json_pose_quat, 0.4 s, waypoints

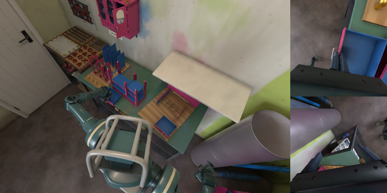R 305 -420 170, 42 0 -91, -85 34 -39, 110. L 344 564 58, 0 21 -98, 100 -1 0, 4. Base. Camera 10 -94 1234, 43 27 -86, 58 -82 3
{"right": {"position": [0.305, -0.420, 0.170], "rotation": [0.176, -0.560, 0.801, -0.121], "gripper": 0.110}, "left": {"position": [0.344, 0.564, 0.058], "rotation": [0.075, -0.706, -0.701, -0.072], "gripper": 0.004}, "base": [0.000, 0.000, 0.000]}

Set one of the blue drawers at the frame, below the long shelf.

{"right": {"position": [0.305, -0.420, 0.169]}, "left": {"position": [0.358, 0.563, 0.055], "rotation": [0.074, -0.706, -0.700, -0.077], "gripper": 0.000}}
